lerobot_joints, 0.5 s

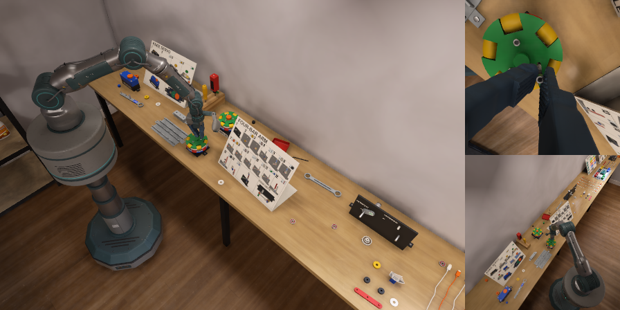R joints 87 65 83 -2 30 115, 60 -627 939, -1 -3 -100, -35 -93 4, 8. Torso joints 426. Base. Camera -1184 -636 2235, 64 -8 -77, -15 -99 -1
{"j1.pos": 87.0, "j2.pos": 65.1, "j3.pos": 83.2, "j4.pos": -1.7, "j5.pos": 29.5, "j6.pos": 115.2, "grip.pos": 9, "t1.pos": 426.5, "forward.pos": 0.0, "left.pos": 0.0, "turn_left.pos": 0.0}

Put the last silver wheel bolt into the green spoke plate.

{"j1.pos": 86.9, "j2.pos": 65.6, "j3.pos": 83.7, "j4.pos": -1.6, "j5.pos": 27.9, "j6.pos": 115.2, "grip.pos": 0, "t1.pos": 426.5, "forward.pos": 0.1, "left.pos": 0.0, "turn_left.pos": 0.0}
